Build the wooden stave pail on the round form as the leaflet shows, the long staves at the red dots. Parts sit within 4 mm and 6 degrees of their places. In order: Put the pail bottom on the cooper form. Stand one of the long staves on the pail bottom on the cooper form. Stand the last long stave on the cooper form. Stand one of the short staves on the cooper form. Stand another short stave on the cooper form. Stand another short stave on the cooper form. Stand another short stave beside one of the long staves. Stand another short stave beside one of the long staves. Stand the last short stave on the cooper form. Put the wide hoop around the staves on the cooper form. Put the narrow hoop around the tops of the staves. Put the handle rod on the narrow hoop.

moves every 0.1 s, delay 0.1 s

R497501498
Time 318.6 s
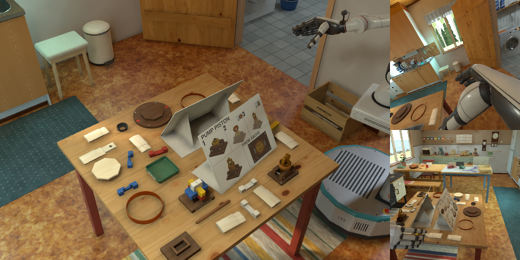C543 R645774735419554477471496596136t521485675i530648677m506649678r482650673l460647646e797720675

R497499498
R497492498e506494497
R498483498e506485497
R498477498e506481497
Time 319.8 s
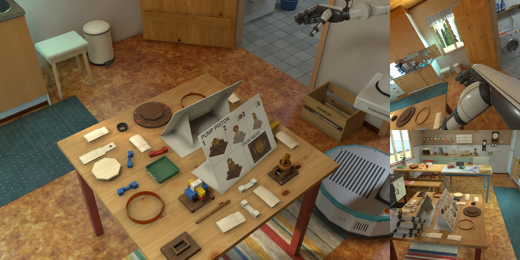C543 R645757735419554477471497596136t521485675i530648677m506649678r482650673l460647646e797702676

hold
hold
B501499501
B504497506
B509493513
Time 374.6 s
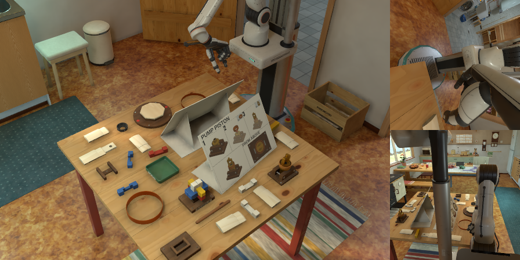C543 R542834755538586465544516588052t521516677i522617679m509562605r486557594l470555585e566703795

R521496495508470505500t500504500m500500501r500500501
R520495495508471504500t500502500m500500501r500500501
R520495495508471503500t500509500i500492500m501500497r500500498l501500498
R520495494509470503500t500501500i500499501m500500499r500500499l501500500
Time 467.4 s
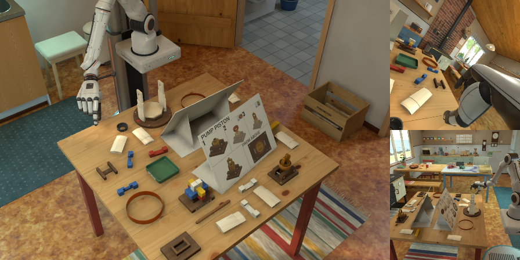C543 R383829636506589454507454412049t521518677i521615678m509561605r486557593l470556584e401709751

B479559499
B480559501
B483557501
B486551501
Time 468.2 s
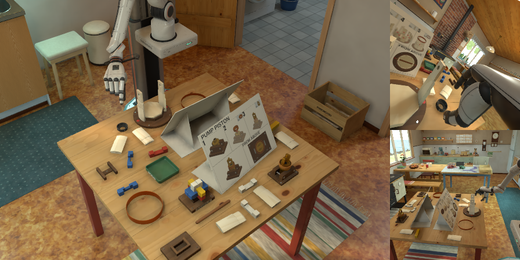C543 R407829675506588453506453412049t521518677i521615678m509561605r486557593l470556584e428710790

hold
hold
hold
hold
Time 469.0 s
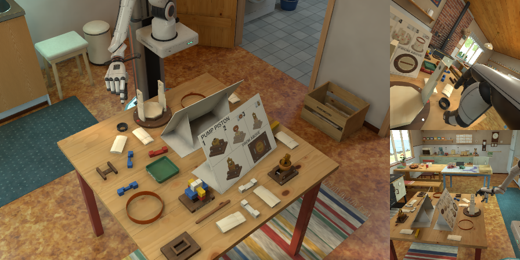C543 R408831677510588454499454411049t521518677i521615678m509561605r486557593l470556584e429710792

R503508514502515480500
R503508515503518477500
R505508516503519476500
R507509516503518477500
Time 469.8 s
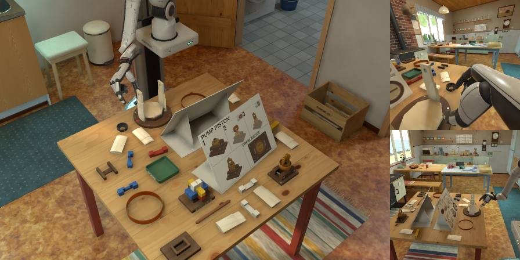C543 R415840689540575447431486429049t521518677i521615678m509561605r486557593l470556584e431709793

R508522506503509490500
R506520504503506494500
R503514503
R501508501
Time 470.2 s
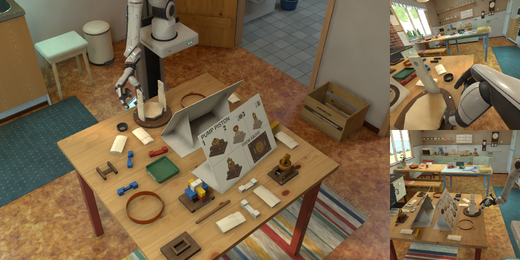C543 R419849692544571445421500438049t521518677i521615678m509561605r486557593l470556584e431712787

R500504501500500500500
hold
hold
hold
R501501497500499500500
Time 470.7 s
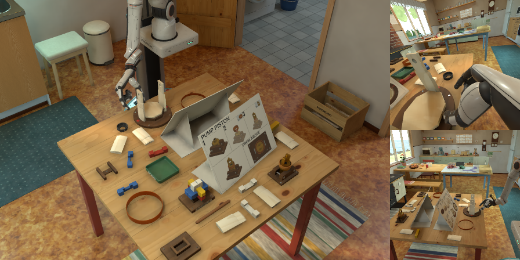C543 R419851692544571445421500438049t521518677i521615678m509561605r486557593l470556584e430714785

R502502494
R503502494
R504500496
R504499497
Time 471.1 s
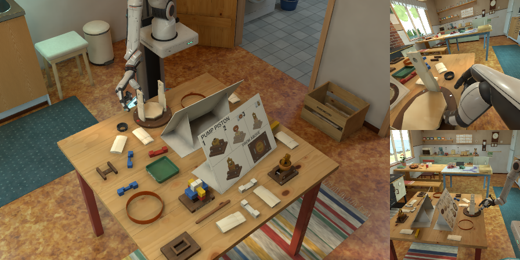C543 R420852689544571445422500437049t521518677i521615678m509561605r486557593l470556584e430715784

R503499496
R504500496
R504499497
R503499498
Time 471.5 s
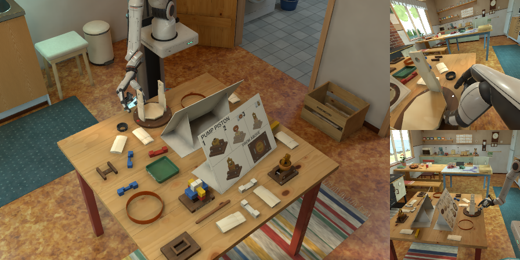C543 R421852688544571445422500437049t521518677i521615678m509561605r486557593l470556584e431715783

R500498500
R497496504
R495492507
R496486507
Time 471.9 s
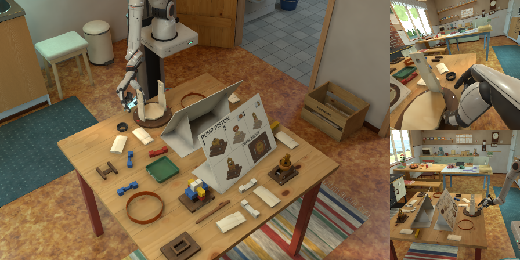C543 R420851688544571445422500438049t521518677i521615678m509561605r486557593l470556584e432715783

R497483505
R498487502
R500495501
hold
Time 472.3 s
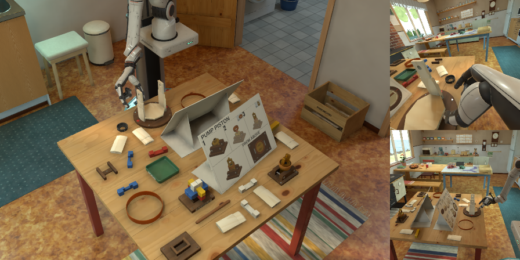C543 R419845690544571445422500438049t521518677i521615678m509561605r486557593l470556584e433711789

hold
R499497501499498503500t500502500i500497500
R497494502498495507500t500503500
R494491503497492512500t501513499i501487499m500500497r500501498l500500498
R492489503495489516500t500503500i500498500m499500500r500500501l500500501
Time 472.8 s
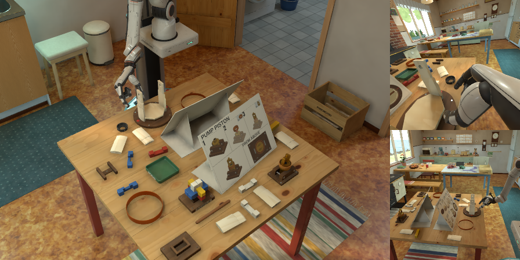C543 R419845690543572445423497436048t521519677i521613678m509561605r486557593l470556584e432710789

R491487501494486521500t500509499i500491499m500500499r500500499l500500499
R491486497494484524500t499496500i499505500m500500502r500500501l500500501
R492487491493483524500
R492490487493483523500
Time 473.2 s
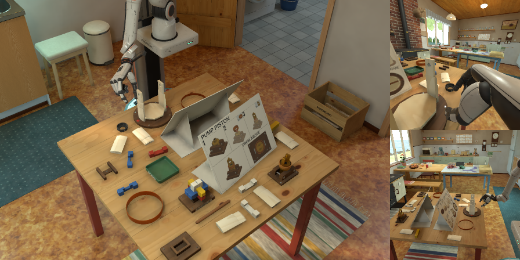C543 R414840690529580447445469423034t521528676i521605678m509561604r486557593l470556584e431709792

R491492480494482524500
R491493475494482524500
R491496470494482523500
R491498467493482523500
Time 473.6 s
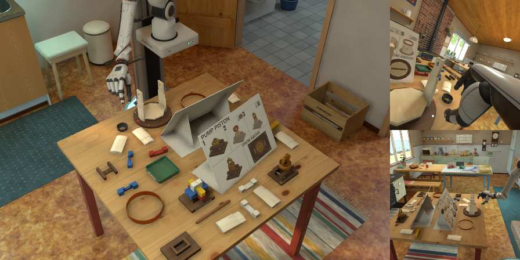C543 R409836681513583446483448416042t521523676i521610678m509561605r486557593l470556584e427712789

R490501464493482524500
R490502463494482524500
R490503462494482524500
R489504462493483524500
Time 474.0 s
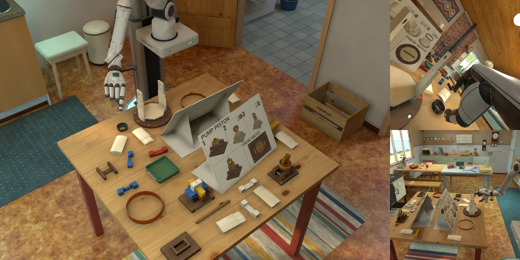C543 R403837665499581441527443422042t521523676i521610678m509561605r486557593l470556584e422721781

R491505465493483523500
R494506466492483524500
R497507469492483524500
R501509471493482524500
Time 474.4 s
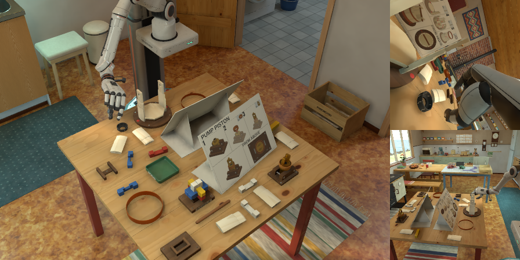C543 R398839648487572431565454440042t521523676i521610678m509561605r486557593l470556584e417732773

R506511473494482524500
R511513476494482523500
R515515480495482520500
R516518483496483518500
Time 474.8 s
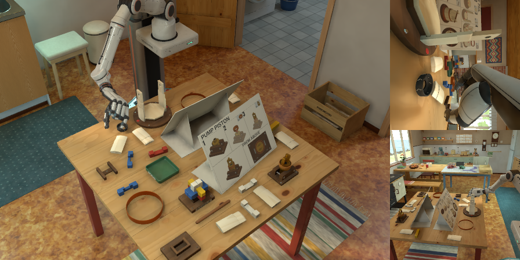C543 R400843635483559421591479465042t521523676i521610678m509561605r486557593l470556584e416743766

R514519489497488513500
R511517493498492509500
R506513497499496505500
R502508500499499501500
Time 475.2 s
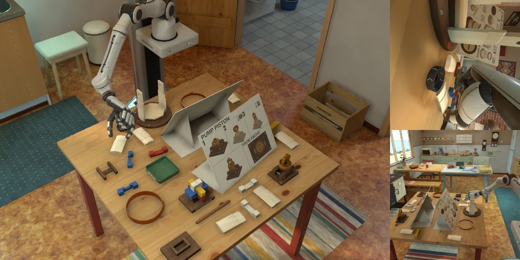C543 R406851629488552416599500485042t521523676i521610678m509561605r486557593l470556584e417753761

hold
R500500501
hold
hold
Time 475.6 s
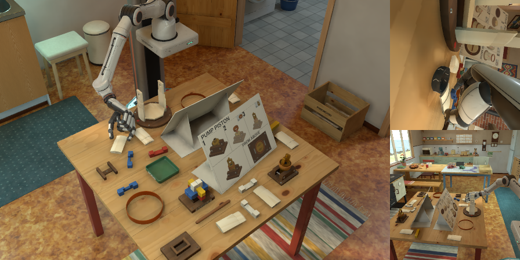C543 R407854628488552415599501486042t521523676i521610678m509561605r486557593l470556584e417755760

hold
R500501502
R499503502500499500500
R499505502
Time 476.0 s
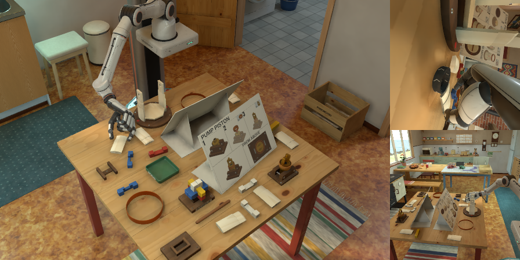C543 R407854629488552415599500486042t521523676i521610678m509561605r486557593l470556584e417755760

R499504501
R499504501
R499503502
R500504502
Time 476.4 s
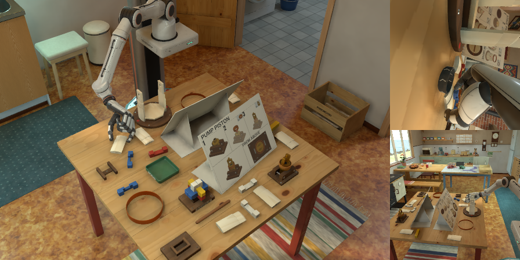C543 R406857629489552415599500487042t521523676i521610678m509561605r486557593l470556584e417757759

R500504501
R500504501
R501504501
R501504501t501500500
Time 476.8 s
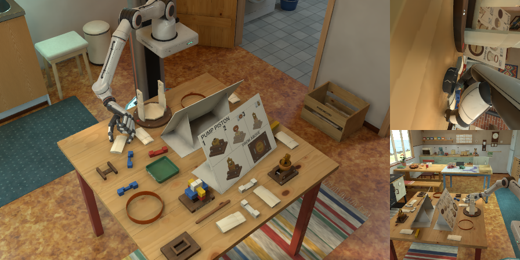C543 R406859629489552415599500487042t520523676i521610678m509561605r486557593l470556584e416759759

R500498501
R500498501t503500501
Ri501500500
hold
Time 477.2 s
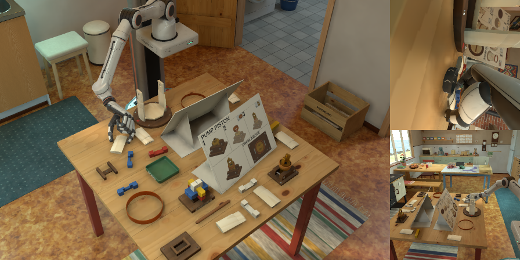C543 R406859629489552415599501487042t520523677i521611678m509561605r486557593l470556584e416759759

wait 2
Rt501506499i500497500
Rt501511499i500491500
Rt501513499i500489500
Rt501501500i500497500
Rt502511498i502489498m500500497r500500498l501500498
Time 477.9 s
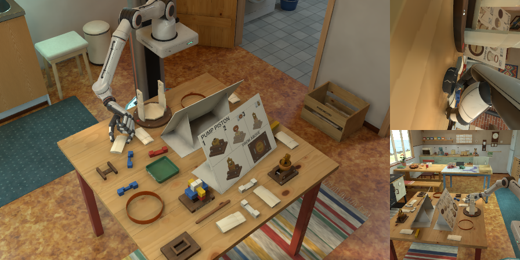C543 R406859629489552415599501487033t520529676i521606678m509561605r486557593l470556584e416759759

Rt503523495i503477495m500499495r500500496l501500496
Rt504531493i504471493r500500496
Rt503529493m500500495r500500496l501501496
Rt503531492i504469492m500500495r500500496l501501496
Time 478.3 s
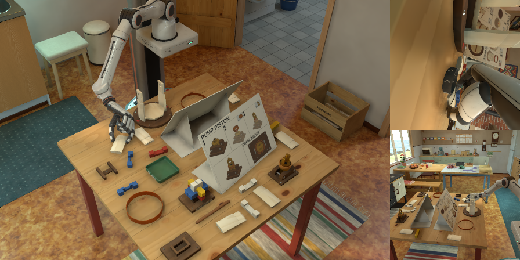C543 R406859629489552415599500487030t521531676i522604678m509561601r486557589l470556581e416759759

Rr500500496
Rm500500496r499501496l500501497
R501498501m500500496r499501496l500501497
R501495501
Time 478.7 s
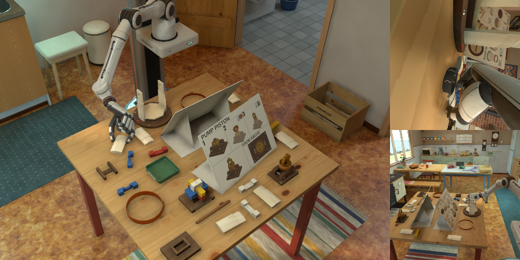C543 R406859629489552415599500487030t521531676i522604678m509561595r486558584l470557576e416759759

R502489500m500501497r500501497l500501497
R504480497499500499500
R509470493498500498500m500502498r500502498l500501498
R515459490498500497500
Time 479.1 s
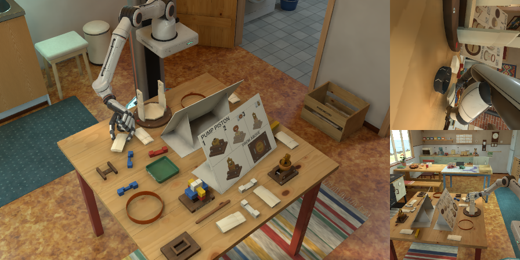C543 R407853628489551415599499487030t521531676i522604678m509562591r486558581l469559573e417756760

R521452488498499497500m500502498r499502499
R527448487498499496500
R530450487498500495500
R529454489497500494500
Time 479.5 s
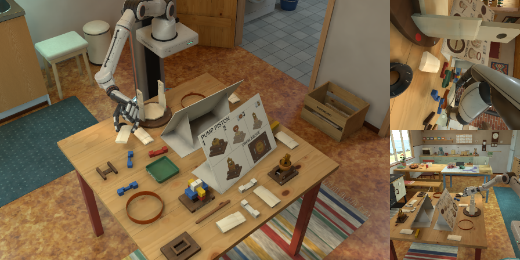C543 R417832622492549413599493487032t521531676i522604678m509564589r485560580l469559572e422747761

R523464493497500495500
R515476496498500497500
R509485497499500498500
R504492499
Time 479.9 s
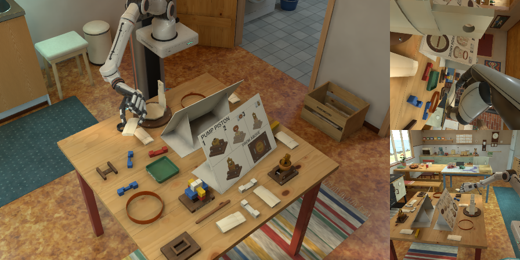C543 R427819618495547412598487487032t521531676i522604678m509564589r485560580l469559572e427740763

hold
hold
hold
R500499501499500500500
B501499500
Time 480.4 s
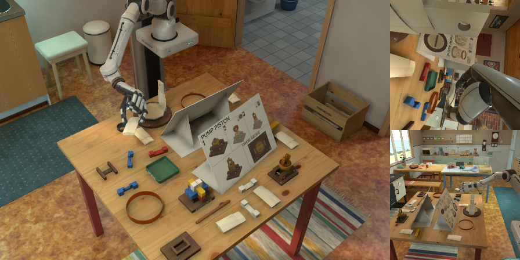C543 R427818618495547412598486487032t521531676i522604678m509564589r485560580l469559572e428740763

R501499502 B503492500
B507481500
B511469500
B514459500
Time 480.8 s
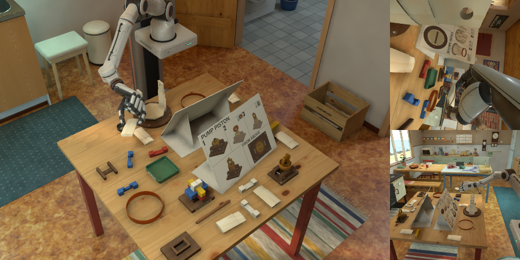C543 R424817613495546412598486487032t521531676i522604678m509564589r485560580l469559572e426740759

B517451500
B520445500
B521442500
B521442500
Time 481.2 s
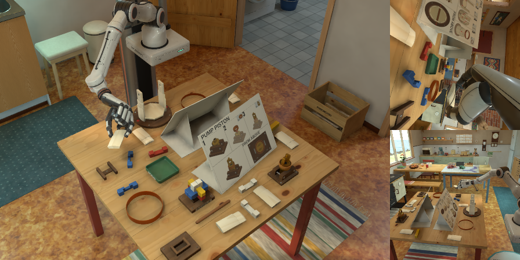C543 R412818593495547412598486487032t521531676i522604678m509564589r485560580l469559572e414740740

B520443500
B519447500
B516453500
B513461499
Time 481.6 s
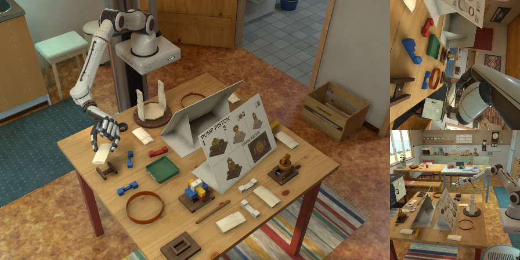C543 R398818571495547412598486487032t521531676i522604678m509564589r485560580l469559572e400740718

B510473500
B506484500
hold
hold
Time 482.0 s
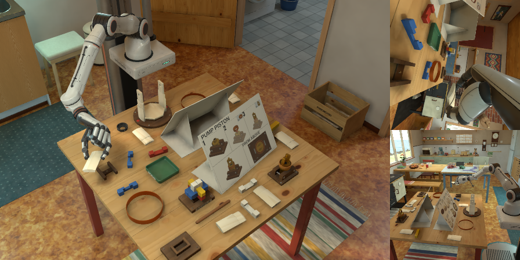C543 R392818561495547412598486487032t521531676i522604678m509564589r485560580l469559572e393740707

hold
hold
hold
hold
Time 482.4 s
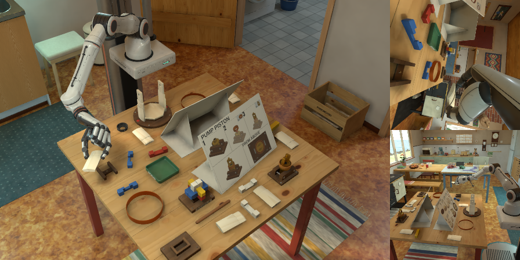C543 R392818562495547412598486487032t521531676i522604678m509564589r485560580l469559572e393740706

hold
R502496508502498500500
R504492516504496500500
R510488527507492501500
R517486537511487502500
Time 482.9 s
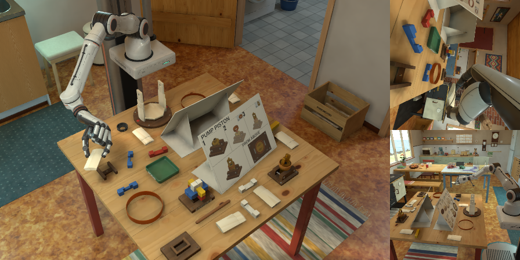C543 R393817565498549413599487490032t521531676i522604678m509564589r485560580l469559572e393738708

R525485547516484504500
R532487554520482506500
R535489557521481508500
R535491559522480511500
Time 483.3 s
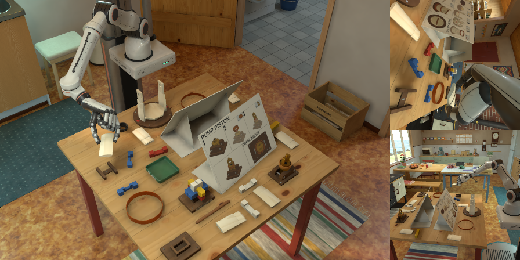C543 R405812585512566426599493510032t521531676i522604678m509564589r485560580l469559572e396727714

R532490558523481513500
R530490558524482514500
R531492557525483514500
R533496556526484514500
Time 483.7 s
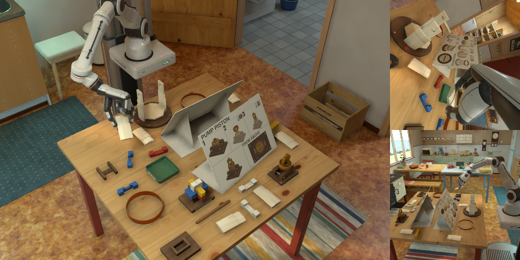C543 R418810608515586451594502533032t521531676i522604678m509564589r485560580l469559572e404719720

R537503553526486513500
R542511552527487512500
R546521549527489513500
R548528545526492514500
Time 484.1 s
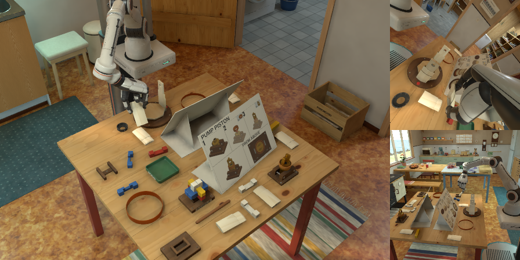C543 R435812637502600492582503556032t521531676i522604678m509564589r485560580l469559572e415719718

R545532542524493515500
R539534538521494515500
R531532531516496513500
R520526523510497510500
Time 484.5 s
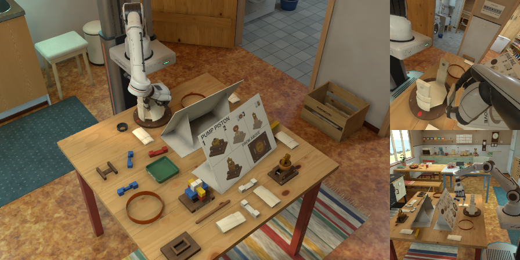C543 R453825656478594525575500566032t521531676i522604678m509564589r485560580l469559572e430730709

R509517513505498505500
R503511507
hold
hold
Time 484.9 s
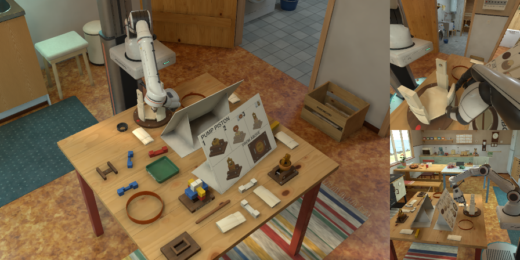C543 R458834663468588534573501568032t521531676i522604678m509564589r485560580l469559572e436736706

hold
R500501500501501500500
R499503499502503502500
R498505498503505503500
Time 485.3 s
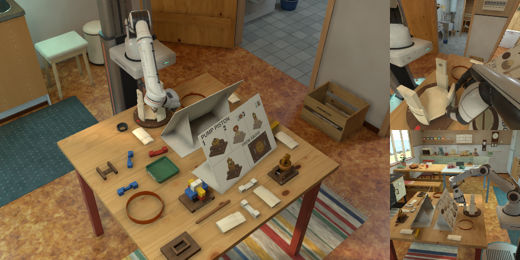C543 R458834663468588534573500568032t521531676i522604678m509564589r485560580l469559572e436736706

R498505498503505502500t504530492i503469492r500501499
R499505499502503501500
R499504501501501501500
R500504501
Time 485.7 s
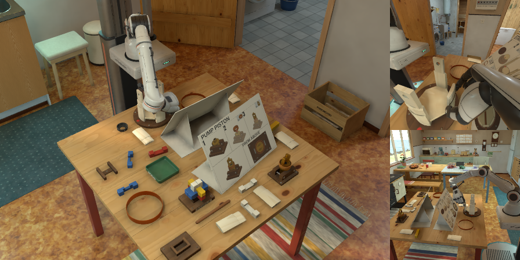C543 R457837662468586540578500563032t522531676i521604678m509564589r486561580l469559572e435740703

R500504501
R500499501
Rt500530493
hold
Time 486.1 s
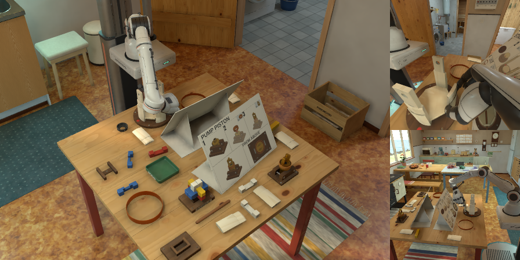C543 R457838662468585541578500563030t524532676i522602677m509564589r486561579l469559572e435741703

hold
hold
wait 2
R499498501500499500500t500530492
R499496502500497500500
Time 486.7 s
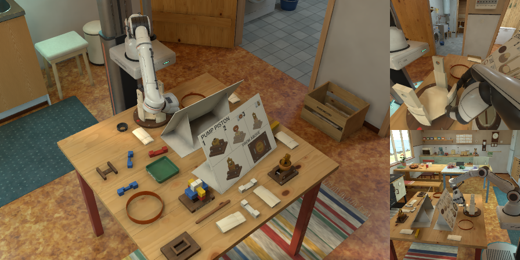C543 R457837662468586540578500563030t523532676i521602677m509564589r486561579l469559572e435741703

R500497502499494499500
R500499503499492499500
R500500503500492499500
R500500502500493499500
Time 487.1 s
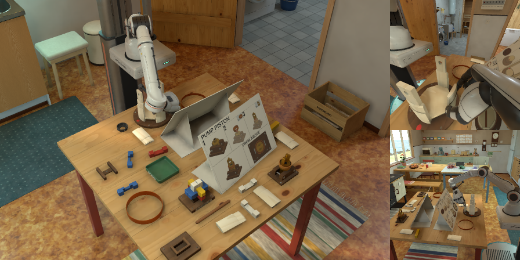C543 R457837663465586537572499569030t522532676i521603677m509564589r486561579l469559572e437741704

hold
Rt500530492
hold
hold
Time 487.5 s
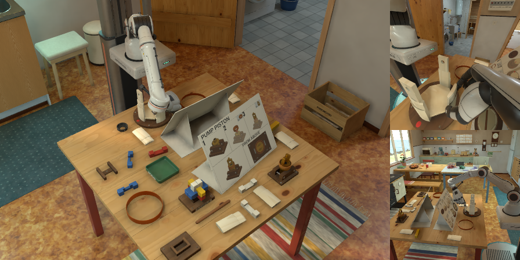C543 R457837663464587535568499574030t522532676i521603677m509564589r486561579l469559572e438741704

R500500502
R500503502
R500505502499500501500
R499499501500500500500
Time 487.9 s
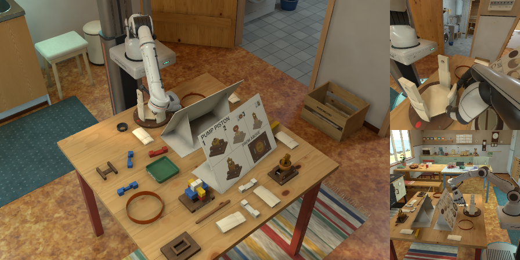C543 R457838663464586535568499573030t522532676i521603677m509564589r486561579l469559572e438741704

R499498501
R499499501500500500500
hold
hold
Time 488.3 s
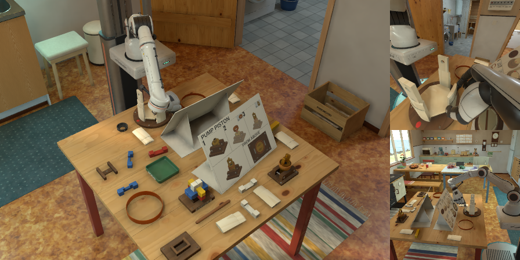C543 R457837663464586535568499573030t521532676i521603677m509564589r486561579l469559572e438741704

hold
Rt500523495i503477495
Rt500508499i501492499
Rt500499500i500501500
Rt500499500i500501500
Rt500499500i500502500
Rt500498500i500501500
Rt500493500i500505500m500499502r500499502l500499502
